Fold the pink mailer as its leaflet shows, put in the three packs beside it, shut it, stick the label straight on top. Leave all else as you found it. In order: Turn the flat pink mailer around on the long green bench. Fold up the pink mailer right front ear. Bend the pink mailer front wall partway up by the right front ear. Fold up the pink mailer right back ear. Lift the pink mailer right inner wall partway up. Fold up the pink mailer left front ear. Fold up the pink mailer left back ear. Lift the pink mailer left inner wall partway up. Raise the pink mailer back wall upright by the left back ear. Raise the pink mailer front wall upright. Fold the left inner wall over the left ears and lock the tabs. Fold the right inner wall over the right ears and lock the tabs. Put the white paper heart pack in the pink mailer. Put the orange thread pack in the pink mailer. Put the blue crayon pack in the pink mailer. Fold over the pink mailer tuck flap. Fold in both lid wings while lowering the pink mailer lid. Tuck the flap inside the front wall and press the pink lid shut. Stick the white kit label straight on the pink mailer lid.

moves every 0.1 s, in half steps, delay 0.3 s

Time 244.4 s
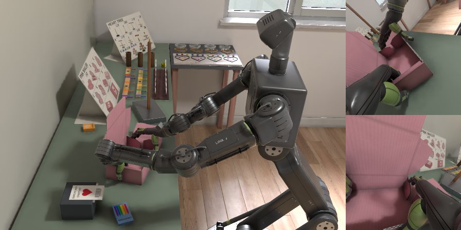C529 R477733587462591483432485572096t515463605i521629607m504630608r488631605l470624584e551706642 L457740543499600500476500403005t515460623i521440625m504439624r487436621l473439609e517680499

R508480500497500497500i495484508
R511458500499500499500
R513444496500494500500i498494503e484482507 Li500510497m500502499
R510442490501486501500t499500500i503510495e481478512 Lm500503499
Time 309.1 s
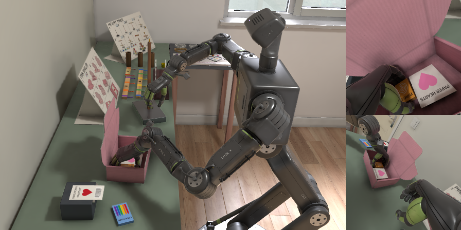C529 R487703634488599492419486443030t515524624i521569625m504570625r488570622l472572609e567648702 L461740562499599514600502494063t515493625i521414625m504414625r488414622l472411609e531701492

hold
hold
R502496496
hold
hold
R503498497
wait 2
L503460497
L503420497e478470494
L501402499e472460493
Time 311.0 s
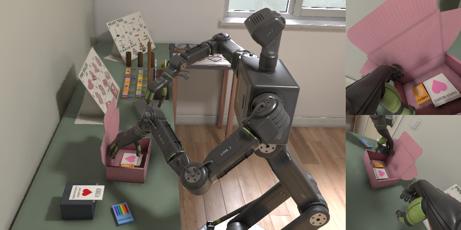C529 R487703634489599492419486443031t515524624i521569625m504570625r488570622l472572609e567648702 L462717551498599512600502503081t515501625i521405625m504405625r488405622l472404607e529692483

L505500405493480498500
L505506405494480500500
L506514407496478498500
L506518407494478497500
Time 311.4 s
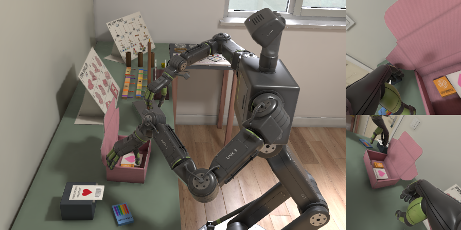C529 R487703634489599492419486443031t515524624i521569625m504570625r488570622l472572609e567648702 L462715530497600506598502518081t515502625i521405625m504405625r488405622l472404607e534689472

L504520411493480498500
R501498499 L504518428494484500500
L505512449497488500500
L504506472497494500500
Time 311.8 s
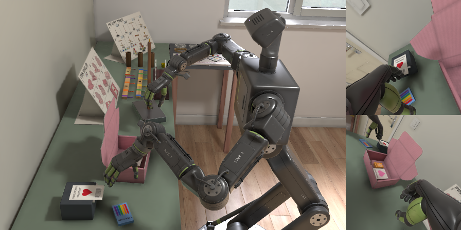C529 R487703633488599492419486443031t515524624i521569625m504570625r488570622l472572609e567648702 L463719508498600501594501535081t515502625i521405625m504405625r488405622l472404607e541688463

hold
hold
hold
hold
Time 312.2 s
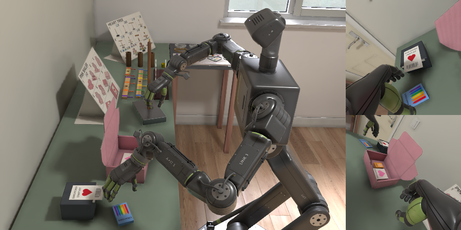C529 R487703633488599492419486443031t515524624i521569625m504570625r488570622l472572609e567648702 L463721500498600499591502540081t515502625i521405625m504405625r488405622l472404607e544687461

hold
L503496500
hold
hold
hold
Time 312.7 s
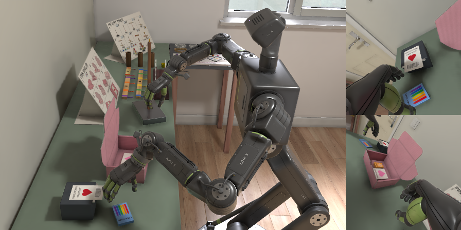C529 R487703633488599492419486443031t515524624i521569625m504570625r488570622l472572609e567648702 L463721501498600499592502540081t515502625i521405625m504405625r488405622l472404607e544687461

L503518497t500498500i500501500r500503500l500502501e504500496
L504540493t500494501i500504501m500502500
L505560490500502500500t500499500i500501500m500501500l500502501
L505568490t500495501i500503501m500502500
L504566493t500501500i500499500m500500499
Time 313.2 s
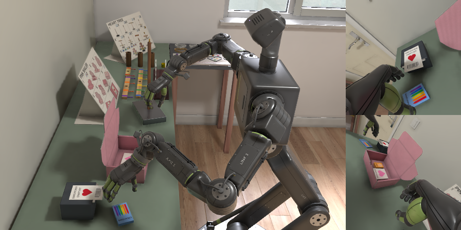C529 R487703633489599492419486443031t515524624i521569625m504570625r488570622l472572609e567648702 L464725500498600499592502540079t515500625i521406626m504405626r488407622l472405607e545688460

L503554497t500495500i500502500m500502500
L503536500t500491500i500504500m500503500
L501522501t500489500i500505500
Lt500503500i500499500m500501500
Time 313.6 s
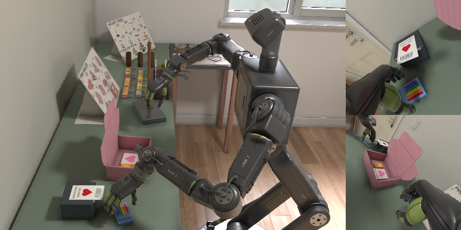C529 R487703633488599492419486443031t515524624i521569625m504570625r488570622l472572609e567648702 L464738499498600499592502539075t515497625i521408626m504407625r488408622l472406608e548692461

L501500499t500508499i500497499m500499500
Lt500494499i500509499m500512500r500512500l500511502
Lt500493499i500510499
Lt500490500i500512500m500512500r500512500l500512501
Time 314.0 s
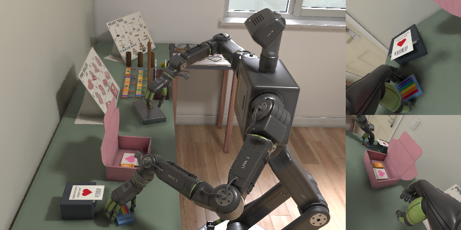C529 R487703633488599492419486443031t515524624i521569625m504570625r488570622l472572609e567648702 L464742499498600499592502539069t515493625i521410626m504409625r488408622l472406608e549693462

Lt500491500i500505500r500505500l500504500
L501500499t500501500i500505500m500500499r500505500l500503500
Lt500498500i500501500m500501500r500505500l500504500
Lt500493499i500503500m500502499r500501500
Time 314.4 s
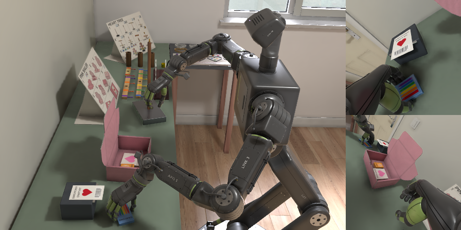C529 R487703633488599492419486443031t515524624i521569625m504570625r488570622l472572609e567648702 L464742499498600499592502539053t515489625i521421625m504421626r488420622l472419610e549693462

Lt500486499i500505500m500504500r500501500
hold
Lt500485498i500507499m500505499l500502500
Ll500503500
hold
Li500507499
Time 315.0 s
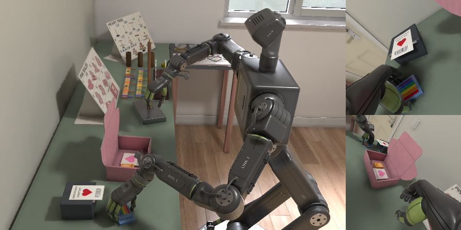C529 R487703633488599492419486443031t515524624i521569625m504570625r488570622l472572609e567648702 L464742499498600499592502539050t515488624i521422625m504422625r488422622l472426610e549693462

hold
L501494499
L501484499
L501468499
L501452499
L501440499
L501432501e488472490
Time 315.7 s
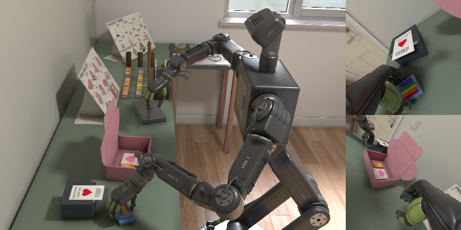C529 R487703633489599492419486443031t515524624i521569625m504570625r488570622l472572609e567648702 L464739499498600499592502539050t515488624i521422625m504422625r488422622l472426610e549692461

L501426501
L501420499
L503426500
L503438500
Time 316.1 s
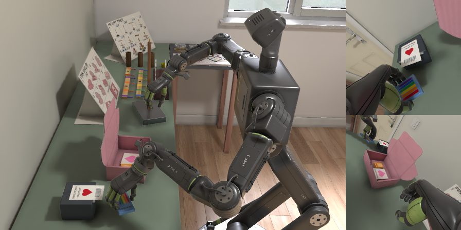C529 R487703633488599492419486443031t515524624i521569625m504570625r488570622l472572609e567648702 L464725499498600499592502539050t515488624i521422625m504422625r488422622l472426610e546687459

L501460499
L501482499
hold
hold
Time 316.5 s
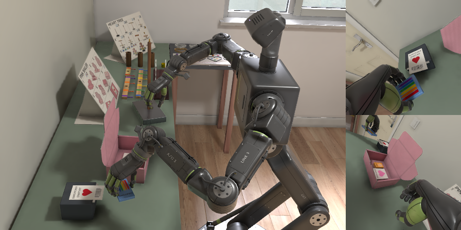C529 R487703633489599492419486443031t515524624i521569625m504570625r488570622l472572609e567648702 L464712499498600499592502539050t515488624i521422625m504422625r488422622l472426610e543683459

L503498524500506500500
L504496551500510500500
L503496579500514500500
L504496598500516500500
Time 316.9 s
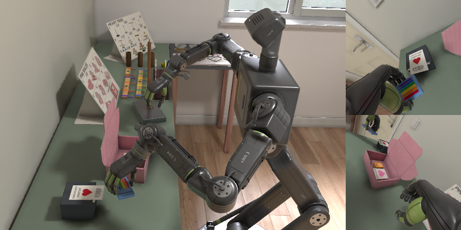C529 R487703633488599492419486443031t515524624i521569625m504570625r488570622l472572609e567648702 L464712501498600499593502538050t515488624i521422625m504422625r488422622l472426610e543683460

L505496605500518500500e457510548
L506494604501518501500
L506496604501518501500
L506496604500518500500
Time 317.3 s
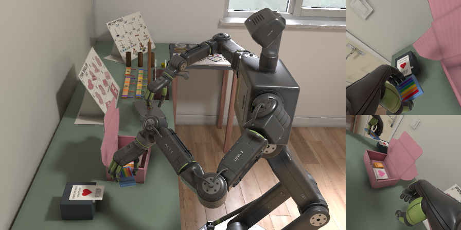C529 R487703633489599492419486443031t515524624i521569625m504570625r488570622l472572609e567648702 L465712520498600499596502527050t515488624i521422625m504422625r488422622l472426610e535686469

L505496602500520500500
L504496603500520500500
L506496604500518500500
L506496604503518500500e469496570
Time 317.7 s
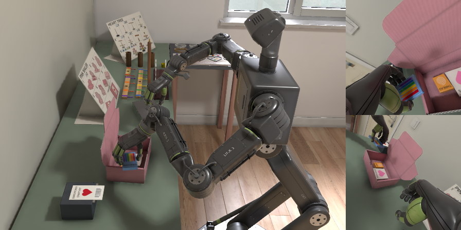C529 R487703634488599492419486443031t515524624i521569625m504570625r488570622l472572609e567648702 L466711543498600499599502513050t515488624i521422625m504422625r488422622l472426610e526688483

L504500601503518500500e472492570
L501510598500516500500e479496571
L493534589501510501500
L488558572501506501500
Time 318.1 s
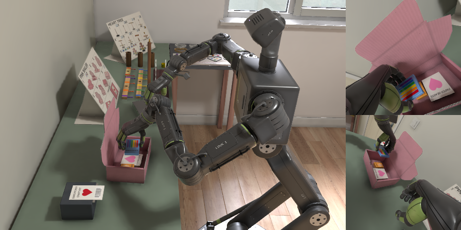C529 R487703634489599492419486443031t515524624i521569625m504570625r488570622l472572609e567648702 L467711566498600500600502499050t515488624i521422625m504422625r488422622l472426610e520688498

L492568538
L498564510
L500560497
L502554496
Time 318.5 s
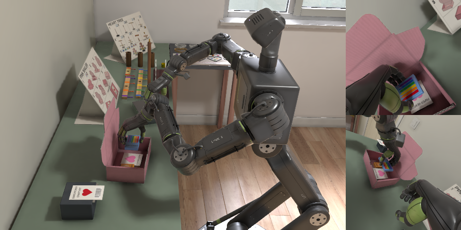C529 R487703634489599492419486443031t515524624i521569625m504570625r488570622l472572609e567648702 L465722582498600500600502494050t515488624i521422625m504422625r488422622l472426610e520691510

L503546497
L500536497
L501524499e501502501
L501512499t500489499i500505499m500504499
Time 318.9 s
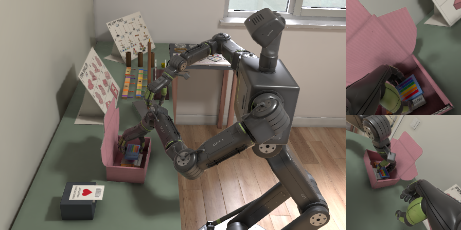C529 R487703633488599492419486443031t515524624i521569625m504570625r488570622l472572609e566648702 L465734581498600500600502494050t515488624i521422625m504422625r488422622l472426610e523696510

Lt500496500i500502500m500501500r500501500
Lt500501500i500499500m500499500r500499500l500499500
L501498499t500503500i500497500m500497500r500496500l500496500
Lt500505500i500495500m500495500r500494500l500494500
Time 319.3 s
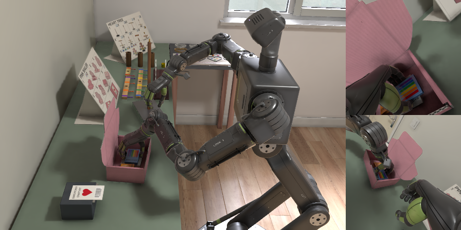C529 R487703634488599492419486443031t515524624i521569625m504570625r488570622l472572609e567648702 L465738581498600500600502494051t515488624i521422625m504422625r488422622l472426610e524697510

Lt500507500i500490500m500491500r500491500l501488500
Lt500504500i500493500m500493500l501490500
hold
Ll500498500
Ll499497499
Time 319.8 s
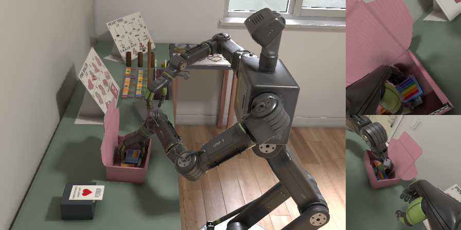C529 R487703634488599492419486443031t515524624i521569625m504570625r488570622l472572609e566648702 L465738581498600500600502494065t515494624i521414625m504415625r488414622l473416610e524697510

hold
hold
Ll500499500
Ll501500500
hold
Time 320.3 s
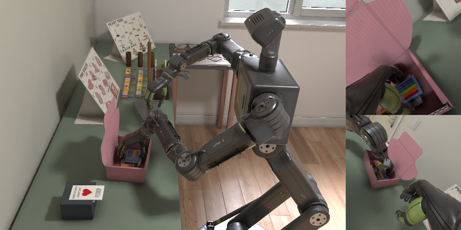C529 R487703634488599492419486443031t515524624i521569625m504570625r488570622l472572609e566648702 L465738581498600500600502494067t515495624i521412625m504412625r488412622l472411609e524697510

hold
Ll500499500
hold
L502498496
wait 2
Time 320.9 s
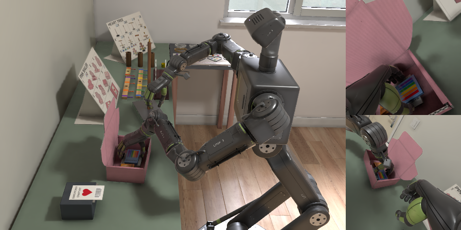C529 R487703634488599492419486443031t515524624i521569625m504570625r488570622l472572609e566648702 L465738581498600500600502494067t515495624i521412625m504412625r488412622l473409609e524697510

hold
Rt500503500m500499500r500498500l500498500 L503462497
Rt501507499i500497500m500498500 L503428497
Rt500502500i500499500m500499500 L501412499
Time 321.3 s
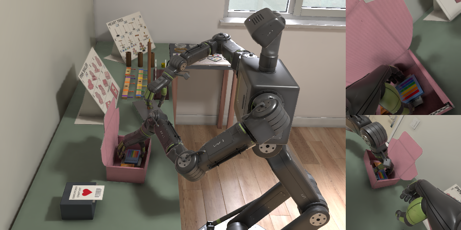C529 R487703634488599492419486443031t515524624i521569625m504570625r488570622l472572609e566648702 L465738581498600500600502494067t515495624i521412625m504412625r488412622l473410609e524697510

Rt500506499i500497500m500498500 L502420496t500493500i500506500m500506500r500505500l500505500
Rt500498500i500500501m500499500 L505448485500508500500t500487500i500513500m500512500r500511500l500512500
L505476470499518499500m500512500r500511500l500511500
L506490454497526500500t500489500i500512500m500512500r500512500l499511500
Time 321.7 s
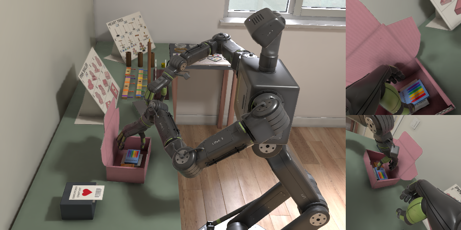C529 R487703634488599492419486443025t515528624i521567625m504568625r488568622l472570609e566648702 L465722581498600501600502494065t515494624i521413625m504413625r488412622l473411609e520691510

L506490442499532501500t500490500i500510500m500511500r500511500e510490425
Ri500500499 L506492437499534501500t500492500i500505500m500505500r500506500l500505500e514486418
L506490437499534501500t500498500i500504500m500504500r500505499l500505500
L508488438500536500500t500497500
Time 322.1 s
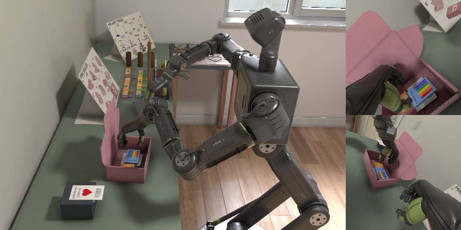C529 R487703634489599492419486443026t515527624i521568626m504567625r488568622l472570609e566648702 L466719572497600500597502476035t515479624i521429625m504429625r488427622l472425609e521690498

L509490439500536500500i500503500r500502500
L508488438500534500500i500501500
L508490438499534501500t500496499i500502499m500502499
L508490438499536501500t499500500i500499500m500501500
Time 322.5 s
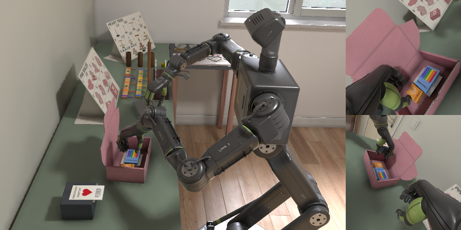C529 R487703634488599492419486443026t515527624i521567625m504567625r488568622l472570609e567648702 L467717559496600500587503452027t515475624i521433625m504432625r488432621l472430609e526686482

R500496494500502500500 L508490438499536501500m500500501
R489486480499506501500 L506488439500536500500t500501500m500499500
R476474462498512504500 L506488439499536499500
R461462443500518506500 L508490441497534500500
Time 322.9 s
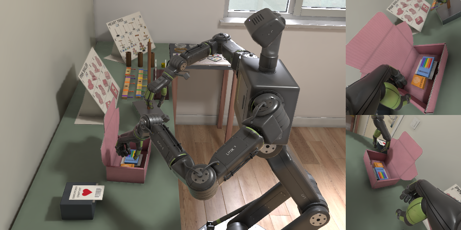C529 R486703633489599492419486444026t515527624i521567625m504567625r488568622l472570609e566648702 L468715546495600499572503431025t515473624i521433625m504433625r488432622l472430609e531682469

R452452428498524507500e416478463 L506492445499534501500
R449446422498526510500e410476453 L504494458499536501500e509486483
R447446423498526510500 L502496470499536501500e499486496
R447448423497526508500 L499500487499536501500
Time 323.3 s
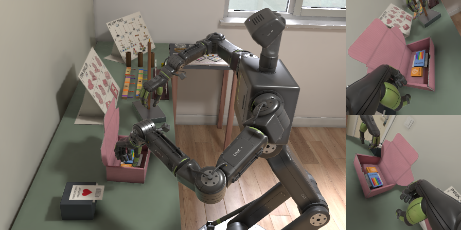C529 R478696622484598492413482454026t515527624i521567625m504567625r488568622l472570609e553646697 L469713534495600499552502415025t515473624i521433625m504433625r488432622l472430609e536678462

R449450425498524507500 L496510504500536500500
R447448423497524508500 L492510521499536501500
R447448423497526508500 L489512535499536501500
R450448423497526508500e434470409 L489516546499534501500
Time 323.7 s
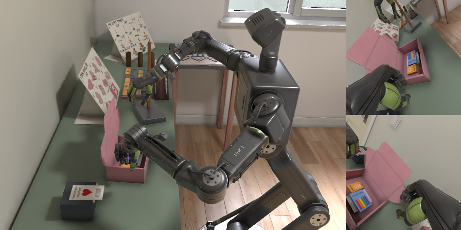C529 R466685606477597495407477472026t515527624i521567625m504567625r488568622l472570609e534641684 L468714530494600500527502404025t515473624i521433625m504433625r488432622l472430609e534677463

R449448425498524510500e441470402 L487518551499534501500
R449448425498524510500e450472399 L490514545499528501500
R450450426498524507500e457478395 L495510532499520501500
R460458439498520507500e470480410 L498504515499510501500
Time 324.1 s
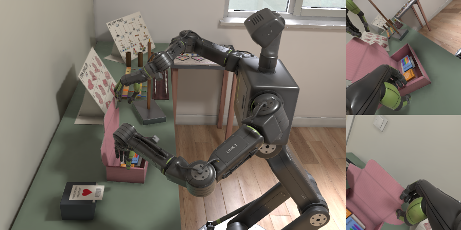C529 R453674590471596498405471490026t515527624i521567625m504567625r488568622l472570609e520635665 L465718539494600501501501400025t515473624i521433625m504433625r488432622l472430609e526679473

R473470457498514507500
R489482480500508506500
R499492496
R501498504500500500500 L503498503
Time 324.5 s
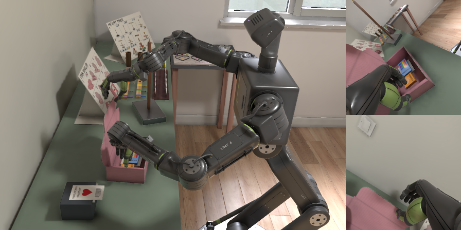C529 R444666577467594502406467505026t515527624i521567625m504567625r488568622l472570609e513631646 L464719543493600501492500400025t515473624i521433625m504433625r488432622l472430609e523679478

hold
hold
R503498500
hold
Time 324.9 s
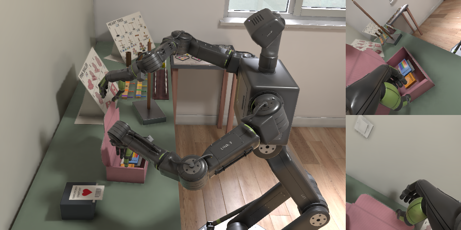C529 R443665576466594502406466506026t515527624i521567625m504567625r488568622l472570609e512630645 L464719543493600501492500400025t515473624i521433625m504433625r488432622l472430609e523679478

hold
R503498503 L503498503
hold
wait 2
R503510503t500504500i500496500m500495500r500494500l500495500 L501510501t500496500i500505500m500504500r500506500l500505500
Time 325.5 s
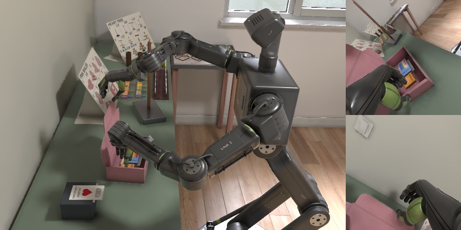C529 R443665576466594502406466506026t515527624i521567625m504567625r488568622l472570609e512630645 L464720544493600501492500400025t515473624i521433625m504433625r488432622l472430609e523679478

R503526503 L501524501
R503542503i500496500m500495500l500495500 L504540502i500505500m500504500l500505500
R503548503t500503500i500497500 L504548502t500501500i500501500m500499500
R504542502t500507498i500497499m500498499 L503542500t500492498i500505499m500501500
R504530502t500502500i500498500m500499500l500499500 L503528503t500498500i500501500m500502500
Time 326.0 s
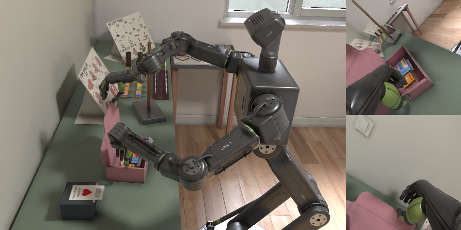C529 R443669576466594502406466506019t515530624i521564625m504563625r488563622l472566609e512633645 L464723544493600501492500400018t515470624i521437625m504436625r488437622l472434609e524681479

R504514502t501508498i500495499m500497499 L501514501t501490497i500506498m500503499
Rt500498502i500500501m500500501 L503504500t502480493i499511496m500506498r500505500l500505500
Rt500508498i500496499m500498499 Lt503472488i499516494m500508497r500503500l500502500
R501498501t499500502i500498501m500496501r500495500l500495500 Lt502479491i499514495m500506498r500505500l501505500
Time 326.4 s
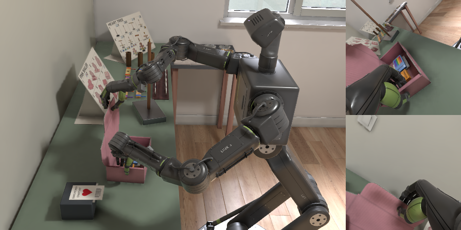C529 R443677576466594502406466506012t515534623i521561625m504561625r488562622l472564609e511637646 L464732544493600501492500400012t515466623i521440625m504437625r488438622l472436609e525684480

Rt499502500i500496500m500495500 Lt503477489i499517493m500506498r500506498
Rt500500501r500494500l500494500 Lt503476488i499518492
Rt500504500i500495500m500494500r500494500l500494500 Lt503474487i499520492m501508497r501506497l500503500
Rt500499500r500494500l500500499 Lt503473487r501506498
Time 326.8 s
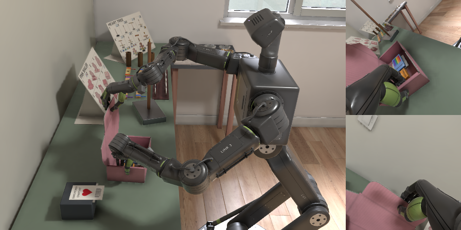C529 R443677576466594502406466506005t515538624i521558625m504558625r488560622l472562609e511638646 L464732544493600501492500400004t516460622i521441625m504441624r488441622l472440609e525684480

Ri500496500l500501499
Rt501508498i500497499m500499499r500498499l501498499 Lt504472486r501505498l501503499
Rt502523491i499491496m500496497r500497498l500499500
Rt504535483i499486492m501493495r501496498
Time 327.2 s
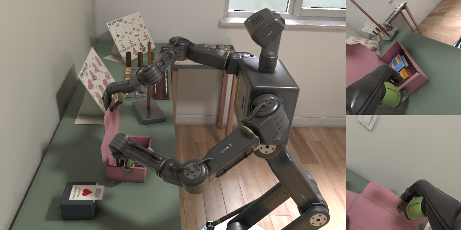C529 R443677576466594502406466506002t515536625i521553625m504553626r488553622l472558609e511637646 L464732544493600501492500400004t515461622i518442625m504442624r487442622l472443610e525684480

Rt504536481i499484491m501491495r501495498l500499500
Rt504534482i499483491l501498500
Rr501494497
R503496503500502503500t505533483l501497499
